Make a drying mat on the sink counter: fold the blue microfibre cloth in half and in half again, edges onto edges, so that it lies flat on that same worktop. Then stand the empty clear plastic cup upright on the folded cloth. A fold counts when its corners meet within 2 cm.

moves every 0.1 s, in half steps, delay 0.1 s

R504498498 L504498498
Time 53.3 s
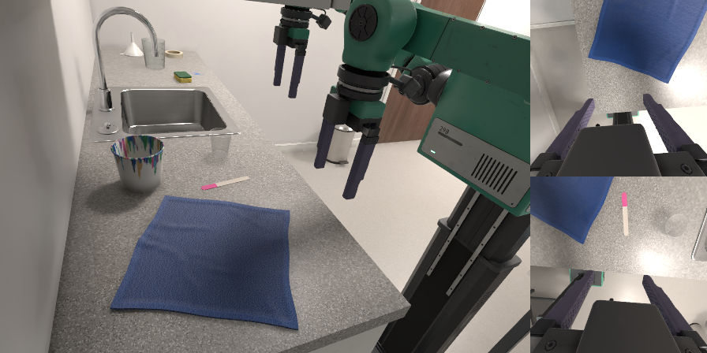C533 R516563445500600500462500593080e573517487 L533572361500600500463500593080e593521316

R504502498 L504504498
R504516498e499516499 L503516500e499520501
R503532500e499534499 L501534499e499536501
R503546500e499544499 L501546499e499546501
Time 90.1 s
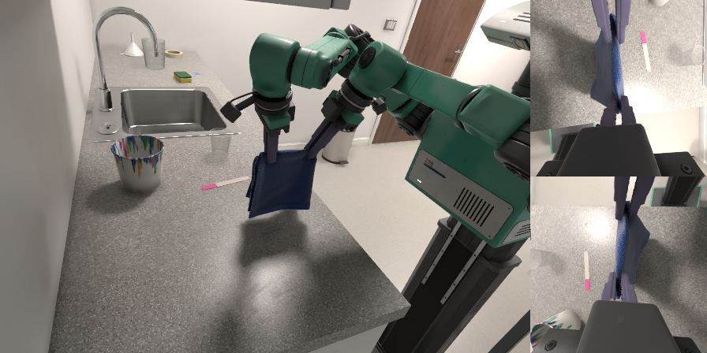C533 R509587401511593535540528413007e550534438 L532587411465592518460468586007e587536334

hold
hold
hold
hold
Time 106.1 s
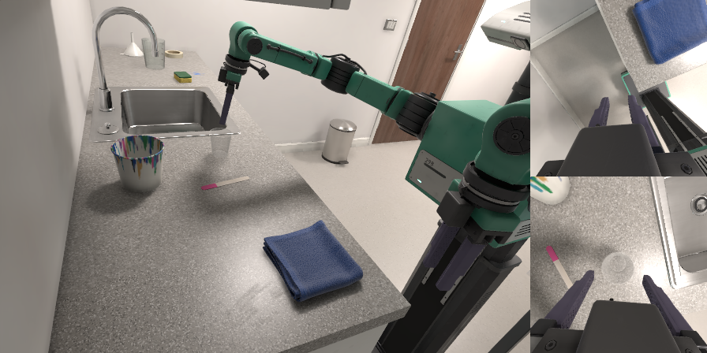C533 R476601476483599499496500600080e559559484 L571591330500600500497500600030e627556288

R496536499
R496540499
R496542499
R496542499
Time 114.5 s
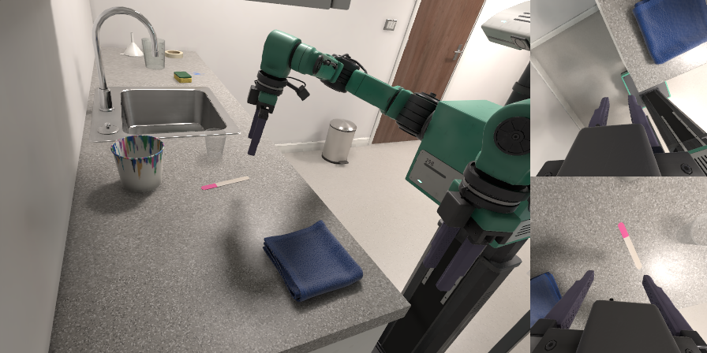C533 R496595433483599499497501600080e559557483 L571591330500600500497500600030e627556288

R452498586
R452500586e504496504
R450502585
R449506586
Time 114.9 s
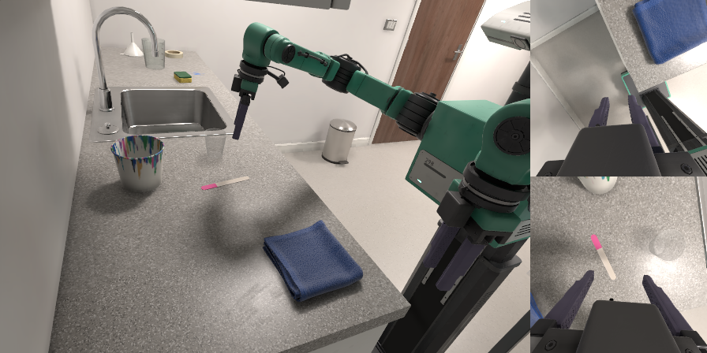C533 R485596452483599499497501600080e560557484 L571591330500600500497500600030e627556288

R449512584
R453516576
R458520568
R466524553
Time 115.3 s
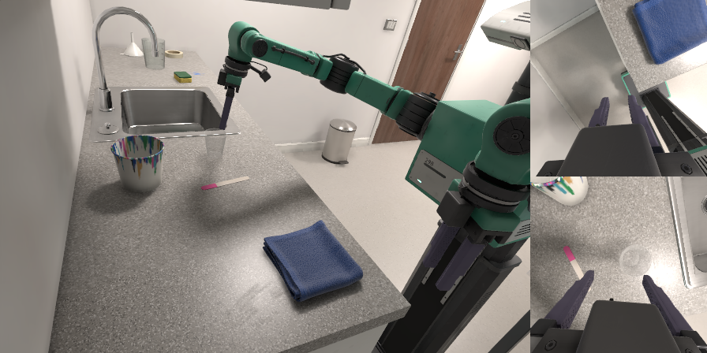C533 R475600469483599498497501600080e557558482 L571591330500600500497500600030e627556288

R476526538
R486524517
R495516506
R500508500
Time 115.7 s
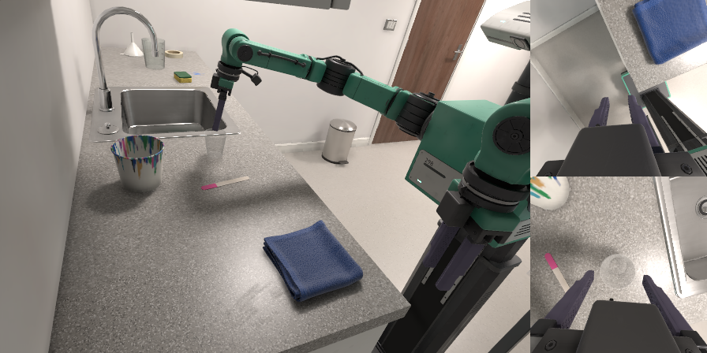C533 R471605475483599499497501600080e555559480 L571591330500600500497500600030e627556288

hold
hold
hold
hold
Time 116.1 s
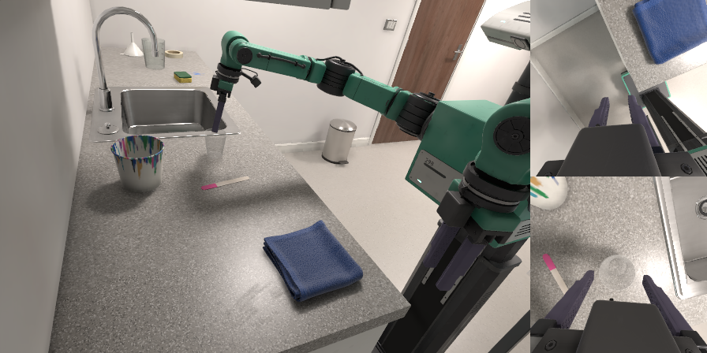C533 R471605475483598499497500600080e556559480 L571591330500600500497500600030e627556288

R501508499
R501516496
R501518496
R500518497
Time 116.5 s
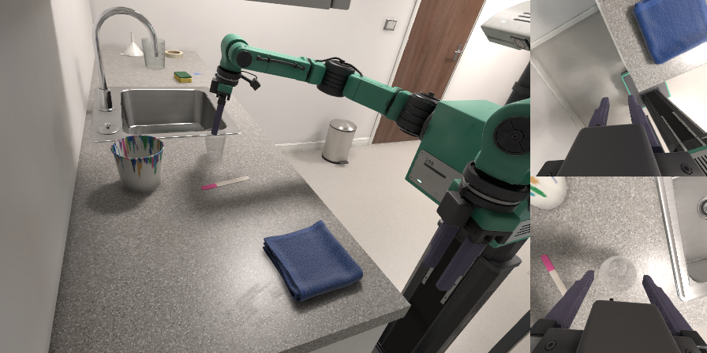C533 R471608474483598499497500600080e555560480 L571591330500600500497500600030e627556288

R499516499
R500514500
R500512500
R501510499
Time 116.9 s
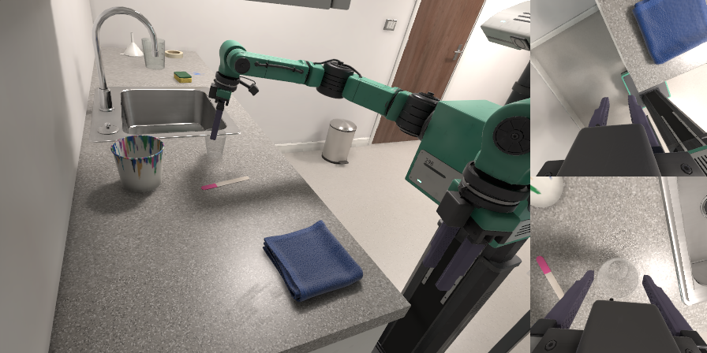C533 R470612474483598499497500600080e555561480 L571591330500600500497500600030e627556288

R501506499
hold
hold
hold
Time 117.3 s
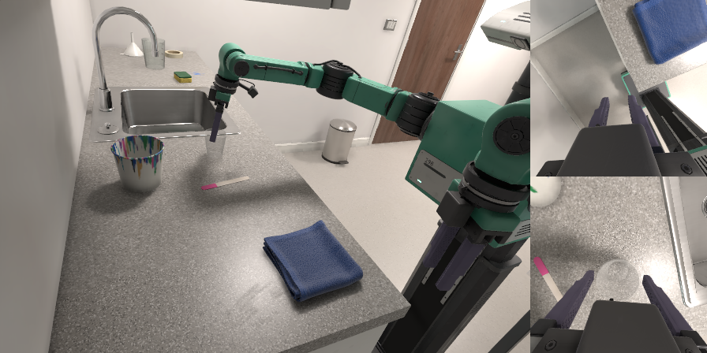C533 R470613474482598499497500600080e555561480 L571591330500600500497500600030e627556288

R501504499
R501512499
R501516499
R500512500
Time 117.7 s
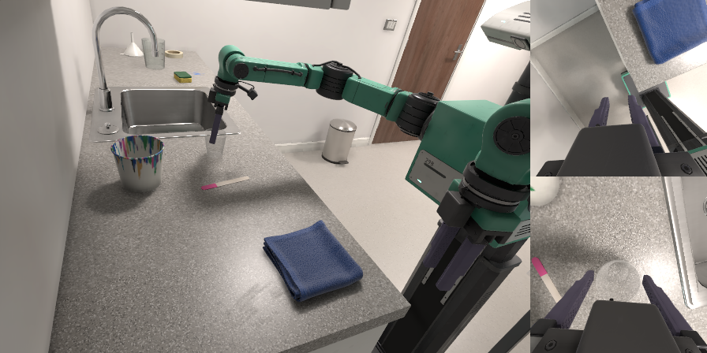C533 R470615474483598499497500600080e555562479 L571591330500600500497500600030e627556288

R500508500
R501504499500500500497
R501502499
hold
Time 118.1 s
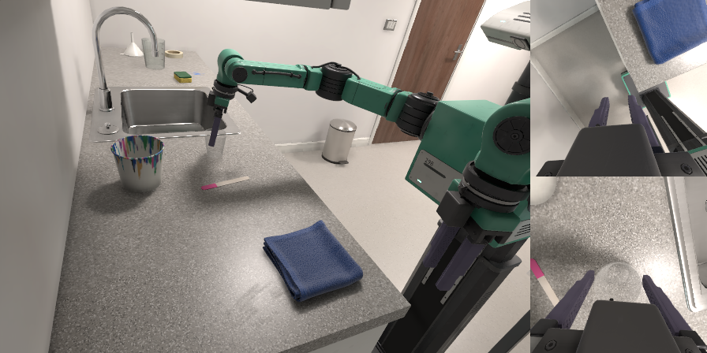C533 R469617474483598499497500600077e554563479 L571591330500600500497500600030e627556288

R503500500500500500497
hold
R504498498500500500497
hold
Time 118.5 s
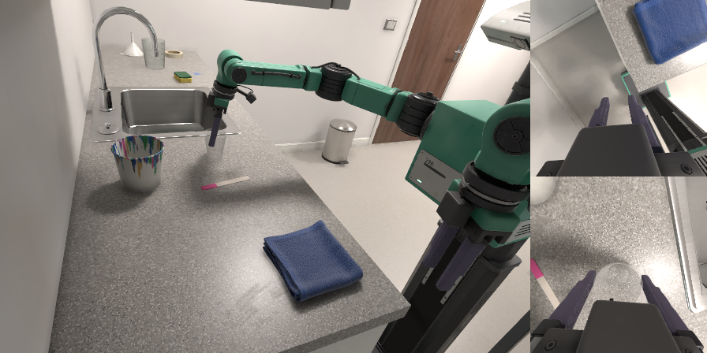C533 R469617474483599499497500600071e554563479 L571591330500600500497500600030e627556288

R503496500501500501497
hold
R503498500500500500497
hold
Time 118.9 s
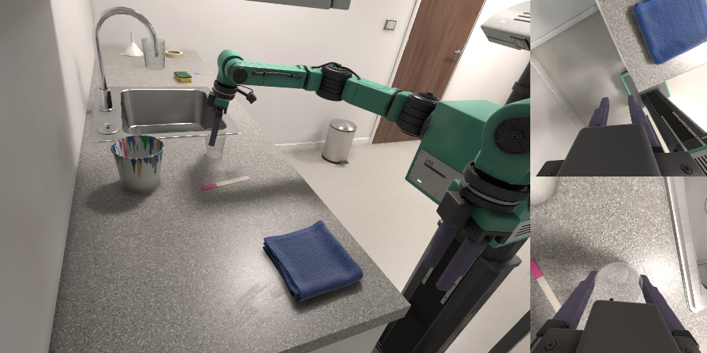C533 R469617474483598499497500600067e555563479 L571591330500600500497500600030e627556288

hold
R504488496
R508476491
R519462477500500500497e509484508
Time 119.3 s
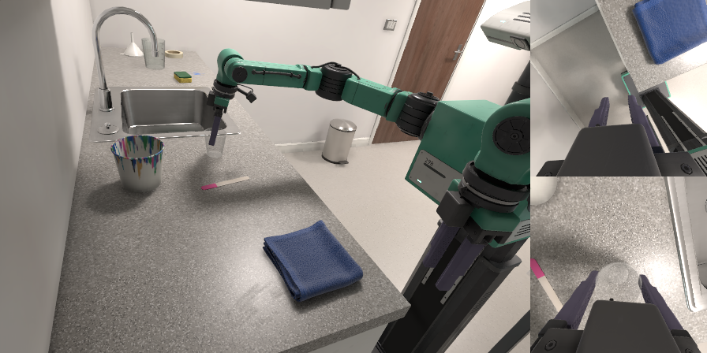C533 R470615473483598499497500600066e555562479 L571591330500600500497500600030e627556288

R530456457500500500496
R542458438500500500509
R551466425500500500497
R555472418499500499496
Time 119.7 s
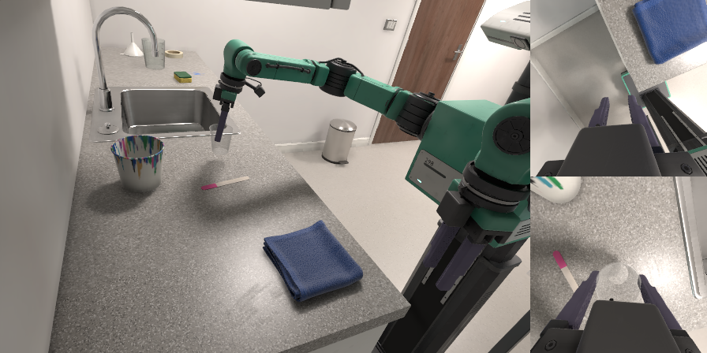C533 R477607461482598500497500600064e559560483 L571591330500600500497500600030e627556288

R555480415499500499509
R555484415499500499497
R557488413
R557490413499500499496
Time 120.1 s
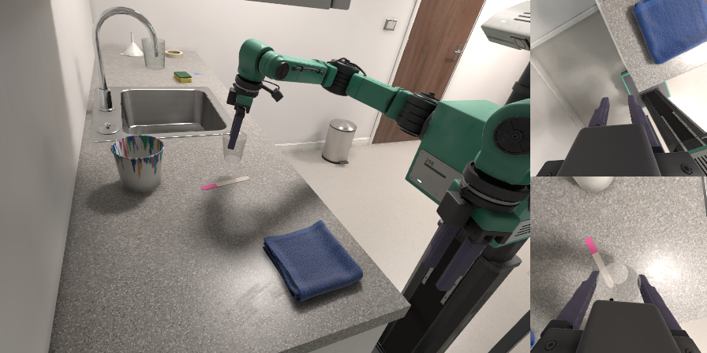C533 R488604443482598500497500600063e560560485 L571591330500600500497500600030e627556288

R557492413499500499509e490488488
R557492413499500499509
R557494413
R558496415499500499509
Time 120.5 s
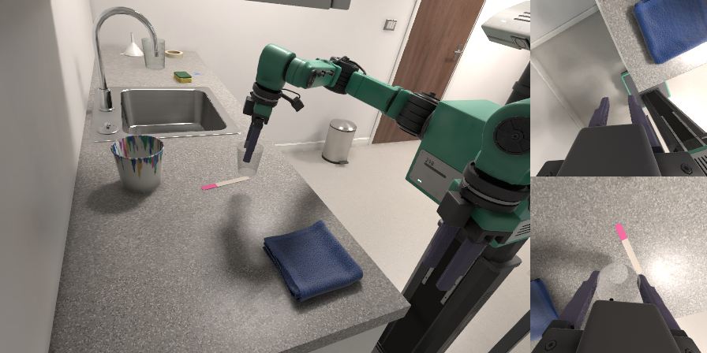C533 R500603425482598500497500600062e557558482 L571591330500600500497500600030e627556288

R558496415
R555498415e475484463
R555500415e473480456
R557500416
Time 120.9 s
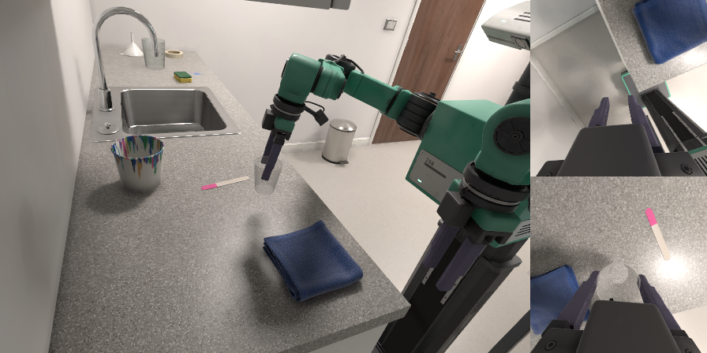C533 R511602407482598500497500600062e552555474 L571591330500600500497500600030e627556288

R557500416
R555502415
R555504415
R557506416e479486431
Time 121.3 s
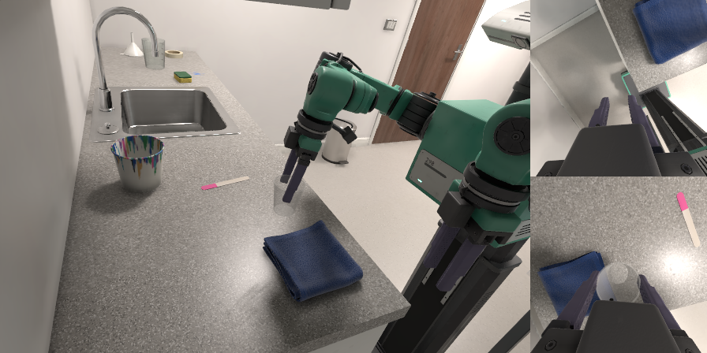C533 R523603388482598500497500600062e546552462 L571591330500600500497500600030e627556288

R555508418499498499500e484486427
R550510426e488490431
R542514438
R527516460
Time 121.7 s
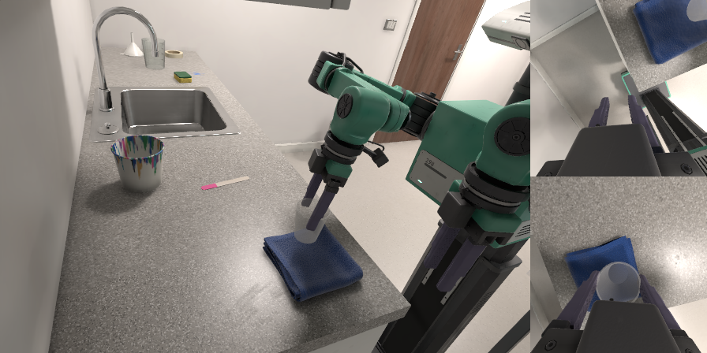C533 R533606372483599500497499600062e543550447 L572591330500600500497500600030e627556288

R516514480
R507508496
hold
hold
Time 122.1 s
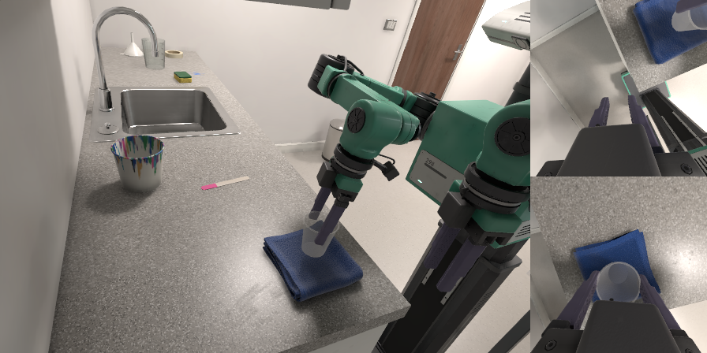C533 R535608369483599499497500600062e543551445 L571591330500600500497500600030e627556288

R501498501
R501500501
R501508501
R501516501
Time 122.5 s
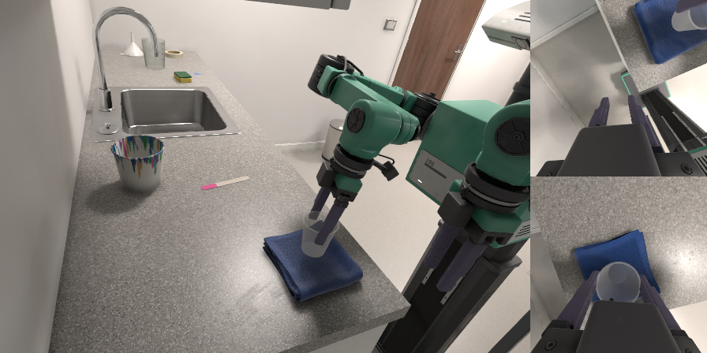C533 R535609369483599499497500600062e543551444 L572591330500600500497500600030e627556288

R501518501
R501514501
R501510501
R501506501500500500518
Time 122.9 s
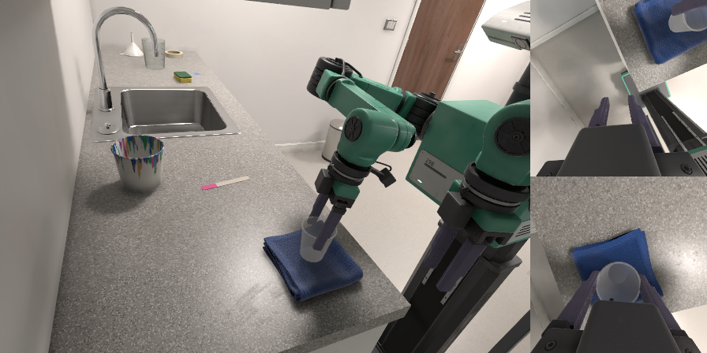C533 R534612369483599499497500600062e543553444 L571591330500600500497500600030e627556288

hold
hold
hold
R503496503
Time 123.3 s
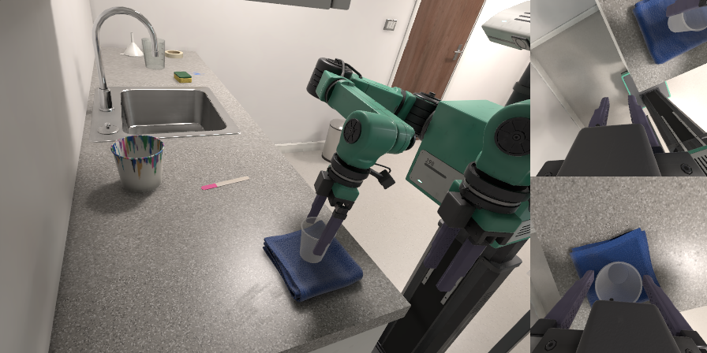C533 R535612369483599499497500600080e542553444 L571591330500600500497500600030e627556288

R503490503
R504482504
R507466507
R512450508
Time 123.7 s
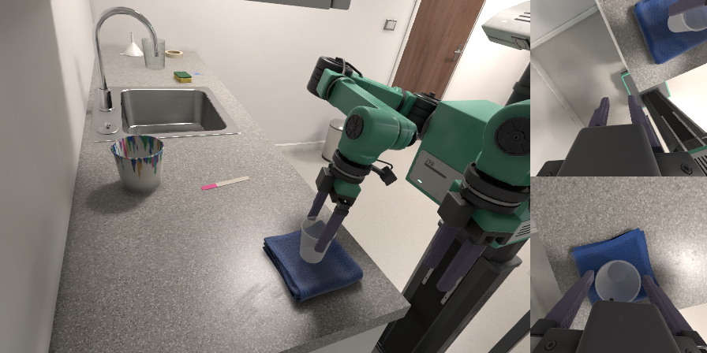C533 R535609370483599499497500600080e543551445 L571591330500600500497500600030e627556288

R513438515
R515432525
R514434538e512472528
R513440545e514474535
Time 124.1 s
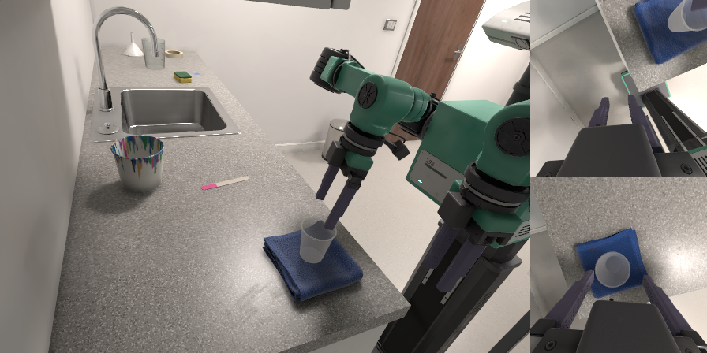C533 R538595374483598499497500600080e545546449 L572591330500600501497499600030e627556287

R511452549
R510464545
R505478535
R504486523
